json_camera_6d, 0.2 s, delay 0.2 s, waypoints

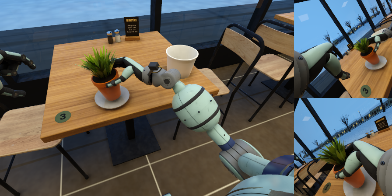R -139 -81 536, -93 37 8, -28 -81 52, 80, tips 15 3 125, 19 100 126, 5 97 125, -13 105 121. L -311 -49 389, 14 23 96, -20 96 -20, 39, tips 15 -10 124, 15 -84 126, 7 -44 74, -10 -40 66. Camera 443, 0 -71 -70
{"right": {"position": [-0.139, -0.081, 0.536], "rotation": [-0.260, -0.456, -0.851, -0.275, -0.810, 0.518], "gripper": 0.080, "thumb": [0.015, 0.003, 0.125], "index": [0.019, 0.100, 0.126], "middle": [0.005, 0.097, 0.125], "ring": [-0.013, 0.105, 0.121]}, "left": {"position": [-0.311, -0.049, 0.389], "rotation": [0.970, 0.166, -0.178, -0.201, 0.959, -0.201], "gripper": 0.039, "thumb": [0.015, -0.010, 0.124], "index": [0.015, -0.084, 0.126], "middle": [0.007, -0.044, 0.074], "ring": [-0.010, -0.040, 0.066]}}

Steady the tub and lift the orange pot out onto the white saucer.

{"right": {"position": [-0.128, -0.071, 0.548], "rotation": [-0.148, -0.496, -0.856, -0.250, -0.819, 0.517], "gripper": 0.066, "thumb": [0.017, 0.023, 0.125], "index": [0.022, 0.094, 0.127], "middle": [0.003, 0.094, 0.125], "ring": [-0.011, 0.098, 0.123]}, "left": {"position": [-0.312, -0.048, 0.388], "rotation": [0.970, 0.166, -0.178, -0.201, 0.959, -0.201], "gripper": 0.039, "thumb": [0.015, -0.009, 0.124], "index": [0.015, -0.084, 0.126], "middle": [0.007, -0.044, 0.074], "ring": [-0.010, -0.041, 0.065]}}
